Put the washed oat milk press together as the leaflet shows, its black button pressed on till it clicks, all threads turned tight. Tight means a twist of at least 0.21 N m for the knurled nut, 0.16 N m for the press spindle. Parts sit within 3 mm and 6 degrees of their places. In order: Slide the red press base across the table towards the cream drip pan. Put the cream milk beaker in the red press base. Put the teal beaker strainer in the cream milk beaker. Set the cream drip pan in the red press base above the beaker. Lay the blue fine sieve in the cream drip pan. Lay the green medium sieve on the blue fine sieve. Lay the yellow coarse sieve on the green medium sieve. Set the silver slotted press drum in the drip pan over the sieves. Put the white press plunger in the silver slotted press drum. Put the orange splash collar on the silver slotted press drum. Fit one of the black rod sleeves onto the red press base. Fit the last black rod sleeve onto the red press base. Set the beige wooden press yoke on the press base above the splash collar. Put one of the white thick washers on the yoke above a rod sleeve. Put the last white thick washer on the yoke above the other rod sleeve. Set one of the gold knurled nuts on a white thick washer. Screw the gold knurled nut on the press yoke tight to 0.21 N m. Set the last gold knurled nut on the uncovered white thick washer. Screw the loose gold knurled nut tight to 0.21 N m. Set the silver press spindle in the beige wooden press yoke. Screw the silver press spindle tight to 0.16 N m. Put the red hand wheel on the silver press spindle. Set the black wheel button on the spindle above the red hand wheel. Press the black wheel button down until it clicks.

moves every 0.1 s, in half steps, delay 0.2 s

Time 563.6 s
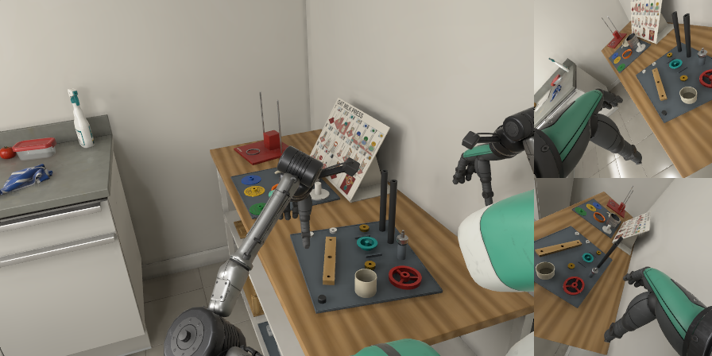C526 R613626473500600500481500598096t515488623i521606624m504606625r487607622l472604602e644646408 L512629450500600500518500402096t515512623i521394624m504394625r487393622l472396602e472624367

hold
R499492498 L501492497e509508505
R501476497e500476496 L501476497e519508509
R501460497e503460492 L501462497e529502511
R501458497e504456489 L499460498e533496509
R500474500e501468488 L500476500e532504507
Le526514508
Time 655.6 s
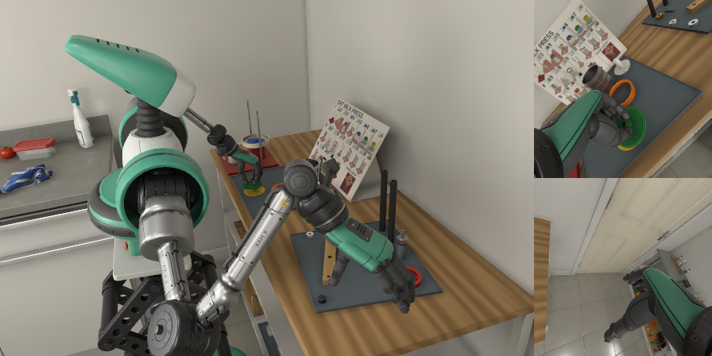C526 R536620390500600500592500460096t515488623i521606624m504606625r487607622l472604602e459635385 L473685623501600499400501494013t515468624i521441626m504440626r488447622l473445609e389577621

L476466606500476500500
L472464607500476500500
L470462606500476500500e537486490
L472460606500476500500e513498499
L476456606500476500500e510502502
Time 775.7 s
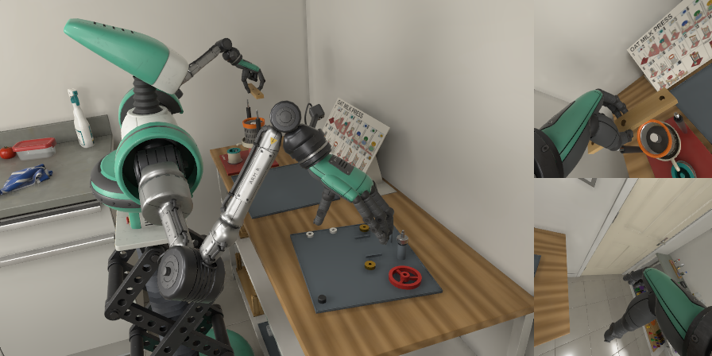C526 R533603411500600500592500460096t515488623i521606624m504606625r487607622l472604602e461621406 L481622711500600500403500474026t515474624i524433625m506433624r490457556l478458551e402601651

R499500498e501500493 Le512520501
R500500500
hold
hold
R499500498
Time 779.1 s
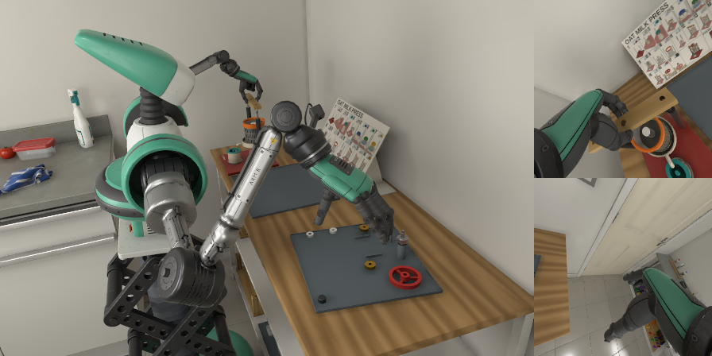C526 R533603411500600500592500460096t515488623i521606624m504606625r487607622l472604602e461621404 L477633709501600502404501473026t515474624i524433625m507433624r490457556l478458551e392602650

hold
L500502500
hold
hold
hold
hold
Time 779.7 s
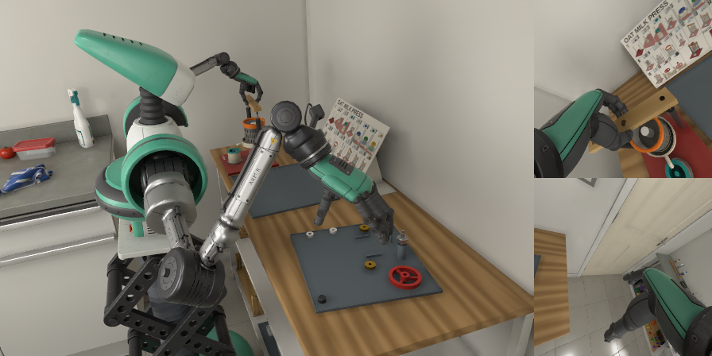C526 R533603411500600500592500460096t515488623i521606624m504606625r487607622l472604602e461621404 L477634709501600502404501473026t515474624i524433625m507433624r490457556l478458551e391601650

L499502498501500497500
L499506498
L499508498
L500510500
L500510500
L500508500
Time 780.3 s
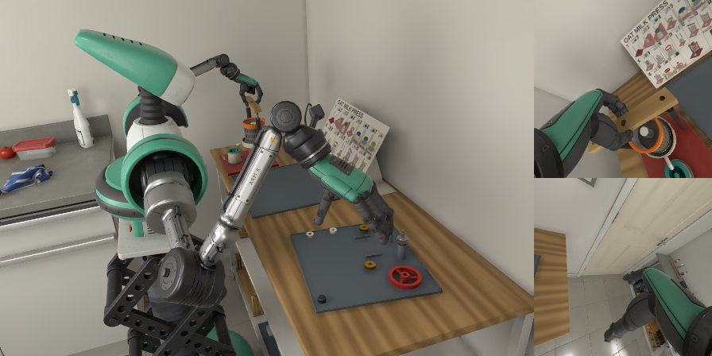C526 R533603411500600500592500460096t515488623i521606624m504606625r487607622l472604602e461621404 L477636709502600502404503473026t515474624i524433625m507433624r490457556l478458551e390601649

L500508500
L498508501
L498508501
L500508500
hold
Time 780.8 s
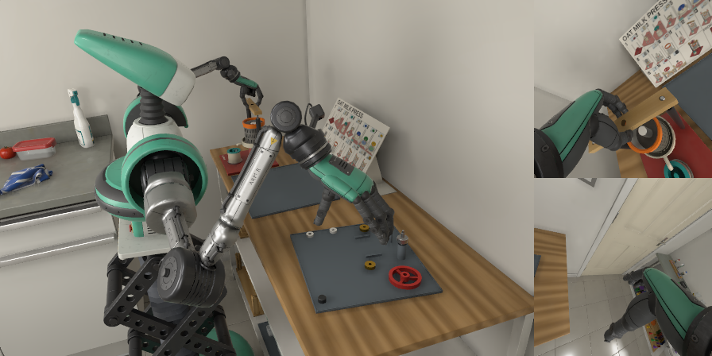C526 R533603411500600500592500460096t515488623i521606624m504606625r487607622l472604602e461621404 L477638709502600502404503473026t515474624i524433625m507433624r490457556l478458551e390600649

hold
hold
hold
hold
hold
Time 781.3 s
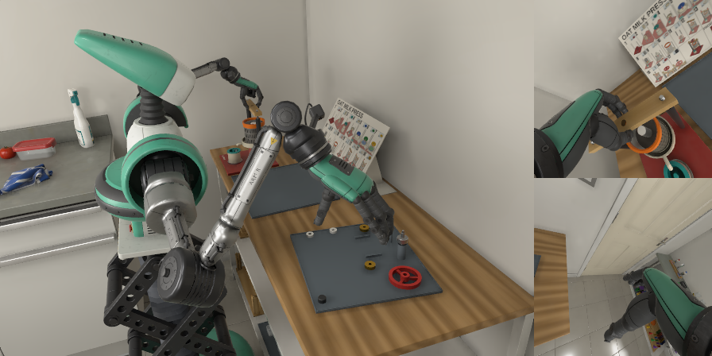C526 R533603411500600500592500460096t515488623i521606624m504606625r487607622l472604602e461621404 L477640709502600502404503473026t515474624i524433625m507433624r490457556l478458551e390600649

L500500500
L500504500
L500508500
L500510500
L500510500
L500510500
L500510500
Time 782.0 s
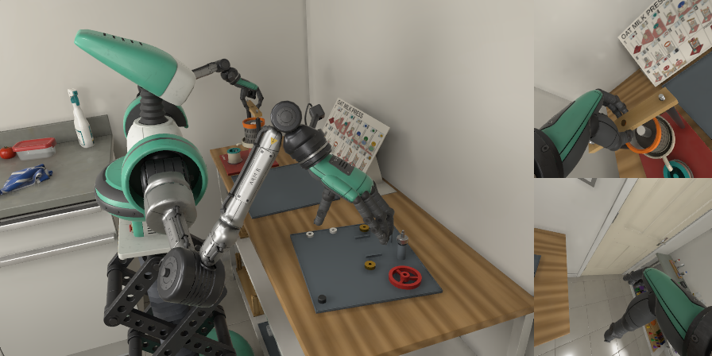C526 R533603411500600500592500460096t515488623i521606624m504606625r487607622l472604602e461621404 L477641709502600502404503473026t515474624i524433625m507433624r490457556l478458551e389600649

L500510500
L500508500
hold
hold
hold
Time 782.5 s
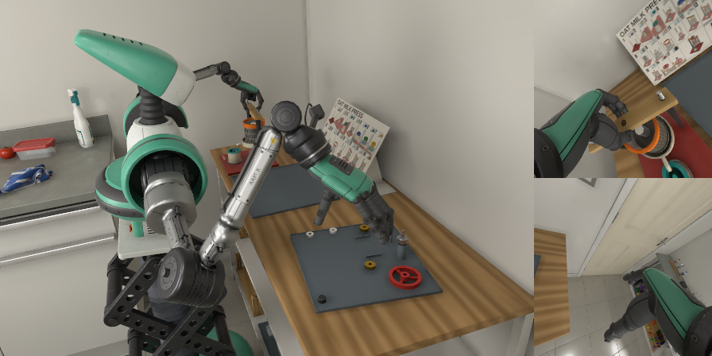C526 R533603411500600500592500460096t515488623i521606624m504606625r487607622l472604602e461621404 L477644709502600502404503473026t515474624i524433625m507433624r490457556l478458551e389600649

Lt501487497i499507498m500506498
Lt500499500i500501500m500501500
Lt500501500i500499500m500499500
Lt500501500i500498500m500498500
Lt500501500i500497500m500498500
Lt500502500i500497500m500497500
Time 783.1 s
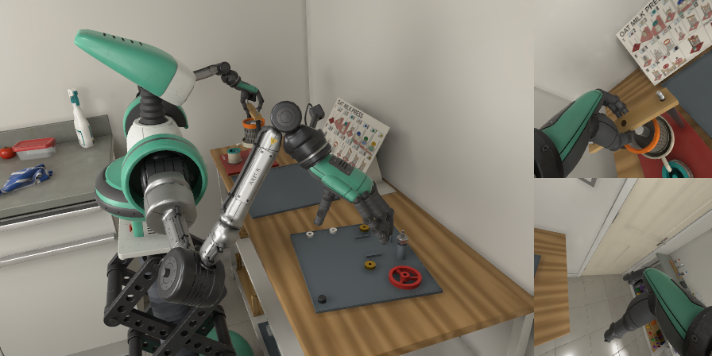C526 R533603411500600500592500460096t515488623i521606624m504606625r487607622l472604602e461621404 L477644709502600502404503473030t515476624i524432625m507431625r490457556l478458551e389600649

Lt500507500i500493500m500494500r500502504l501502502
Lt500506500i500495500r500501503l500501502
Lr500502507l501502505
Li500499500r500500504l500501503
Lr500500504l501502504
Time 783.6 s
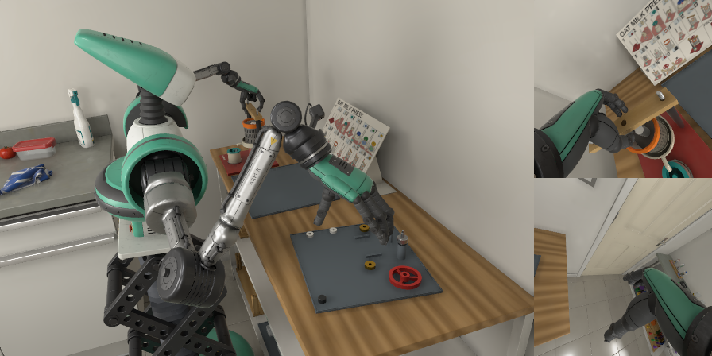C526 R533603411500600500592500460096t515488623i521606624m504606625r487607622l472604602e461621404 L477644709502600502404503473043t515482624i524425625m507425625r490458559l478459553e389600649

Lr500500502l501501503
L499496498r500500502
L499488498m500499500r500500502
L500476500r500500502l500500501
L500464500r500501501l500500501
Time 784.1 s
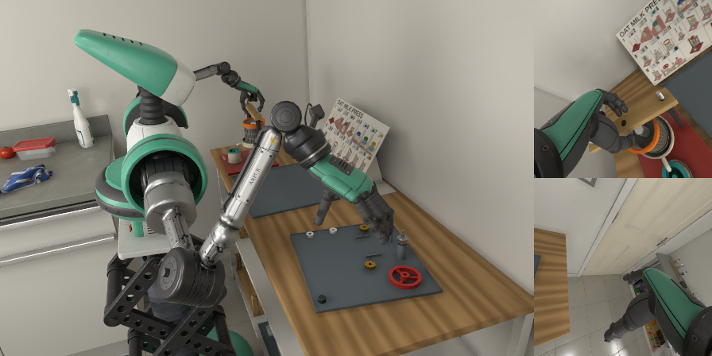C526 R533603411500600500592500460096t515488623i521606624m504606625r487607622l472604602e461621404 L477643709502600502404503473044t515483624i524424625m507424625r490459564l479461558e389600649

L498462501r500501501
L498466501
L498480501
L500490500
hold
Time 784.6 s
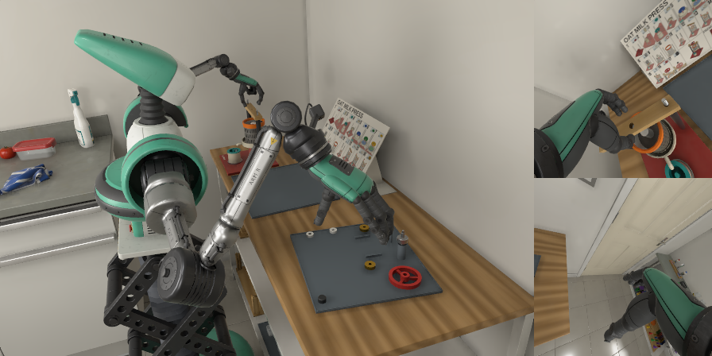C526 R533603411500600500592500460096t515488623i521606624m504606625r487607622l472604602e461621404 L477635709502600502404503473044t515483624i524424625m507423625r490460566l479461559e390601649

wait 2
Li499498501m499501500
Lt500507501i498491502m499510497
Lt500517501i495481501m498525480
Lt500525500i494475499m500531460
Lt501523498i494479497m501521460
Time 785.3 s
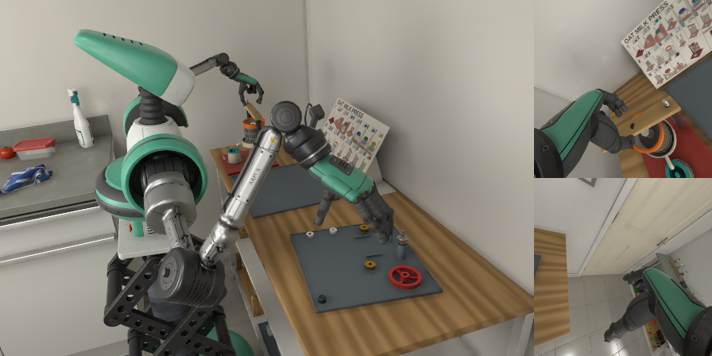C526 R533603411500600500592500460096t515488623i521606624m504606625r487607622l472604602e461621404 L477635709502600502404503473048t515486625i523419627m506429623r490460566l479461559e390601649

Li496488497m501509473
Lm500502486
Li499500500
Lm500500496
L499492489t499491501i499505501
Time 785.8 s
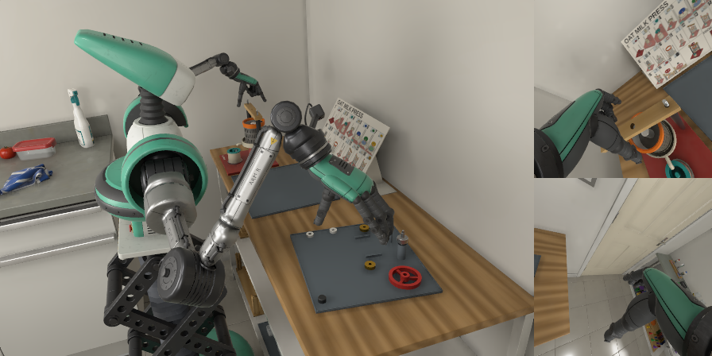C526 R533603411500600500592500460096t515488623i521606624m504606625r487607622l472604602e461621404 L477635709502600502404503473071t515512623i516395624m506457577r490460566l479461559e390601649

L499476474500502500500t499485501i499511501
L504466447t500485499i500511501
L514472416500502500500t500488494i500512495
L526488398t500489488i500512489
L538506397498502501500t501489485i501513483
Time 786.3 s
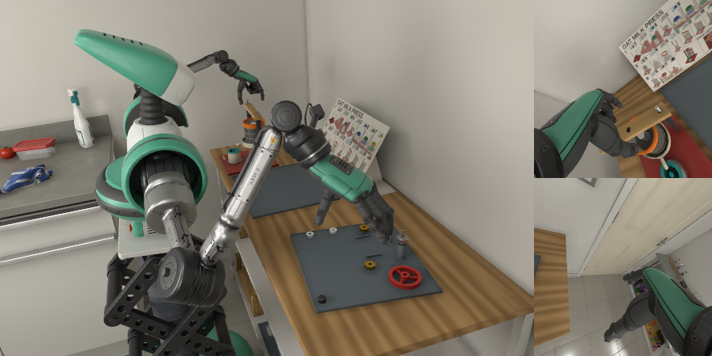C526 R533603411500600500592500460096t515488623i521606624m504606625r487607622l472604602e461621404 L478630702502600503404503474051t515497624i515407625m506457574r490460566l479461559e387598648

L547520401498502501500t501490488i501511487
L550532404498502501500t501494493i501509493
L551536406498502501500i500503498
L549538405t500497499
L546540404500502500500t500495499i500503499m500500499r500500499l500499500
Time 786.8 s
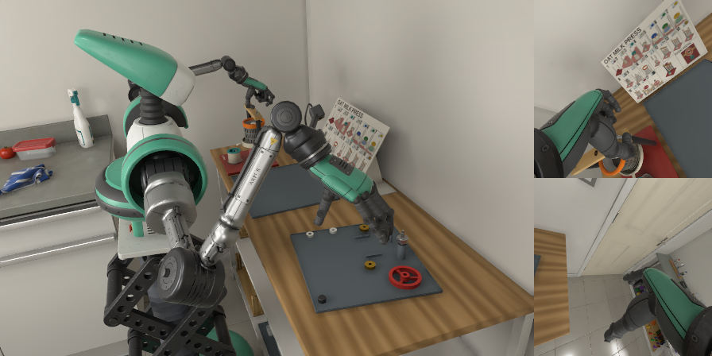C526 R533603411500600500592500460096t515488623i521606624m504606625r487607622l472604602e461621404 L488634676501600502403502475026t516482607i516426608m506457574r490460566l479461559e383593646

L542540404500504500500t500498500i500502500m501500500r500500501l500500501
L540542405t500498499i500504499m500500499r500500499l500499500
L537544404t501492498i502509497m500500497r500500498l501499498
L534546403498502501500t500501500i500501500m499500500r501500500l501500500
L532544402t500501501i499497501m500500501r500500501
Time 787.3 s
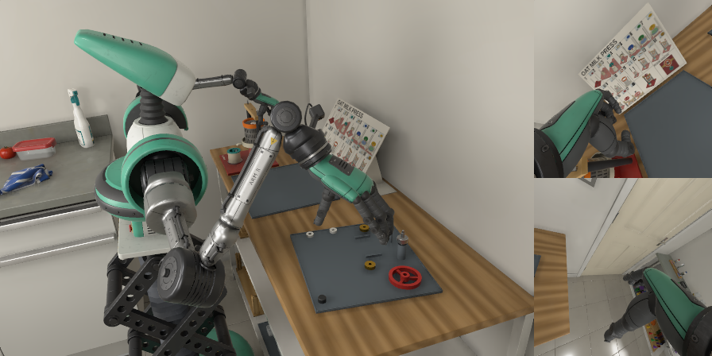C526 R533603411500600500592500460096t515488623i521606624m504606625r487607622l472604602e461621404 L499644651501600502403501477021t516478606i517429607m506457574r490460566l478461559e389599649

L529544401500502500500t500504501
L528544399500502500500l500500501
L526544400
L524546399498502501500
L522544400e566560485
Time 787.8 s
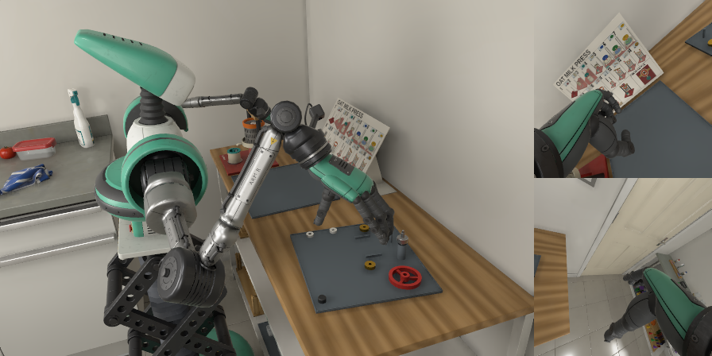C526 R533603411500600500592500460096t515488623i521606624m504606625r487607622l472604602e461621404 L507656625501600501402501479021t516478606i517427608m506457574r490460566l479461560e402614651

L522544400500502500500
L521544398500504500500
L521546398
L519546399
L519546399500502500500
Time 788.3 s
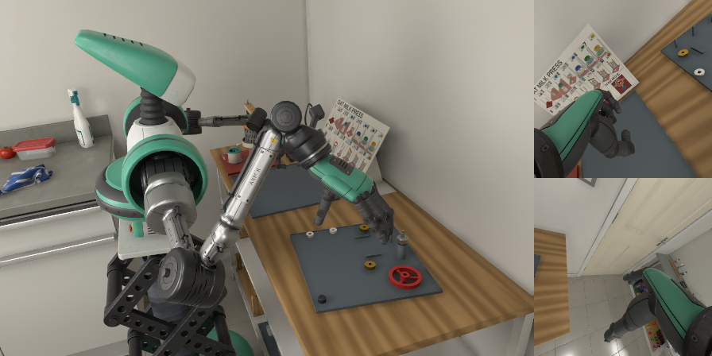C526 R533603411500600500592500460096t515488623i521606624m504606625r487607622l472604602e461621404 L513667598501600500402501481022t517478606i517427608m506457574r490460566l479461560e419630646

L517546398
L517546398500502500500e563544445
L517546398500502500500
L517548399500502500500
L516548400498502501500
